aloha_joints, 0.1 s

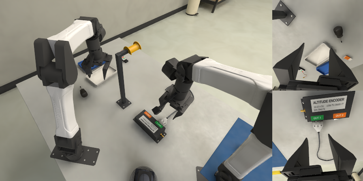R joints 41 8 101 68 90 73, 262 -69 99, 4 2 -100, 52 85 4, 60. L joints 1 25 72 83 91 1, 399 297 128, 0 1 -100, -1 100 1, 75. Camera -84 13 641, 63 11 -77, 17 -99 0
[0.014, 0.442, 1.254, 1.449, 1.585, 0.019, 1.00, 0.720, 0.134, 1.769, 1.194, 1.577, 1.269, 0.80]

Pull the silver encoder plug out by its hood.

[0.014, 0.442, 1.254, 1.449, 1.585, 0.019, 1.00, 0.773, 0.145, 1.808, 1.142, 1.577, 1.357, 0.80]
